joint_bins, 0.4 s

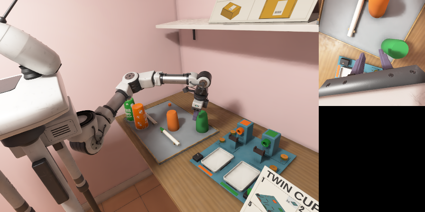R joints -35 109 95 84 -104 -101 5, 784 -25 965, -9 24 -97, 80 60 7, 38. Torso joints 591. Base. Camera 271 -697 1508, 37 80 -48, 86 -48 -15

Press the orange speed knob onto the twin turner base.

97 126 134 125 155 138 214 89 129 128 128 128
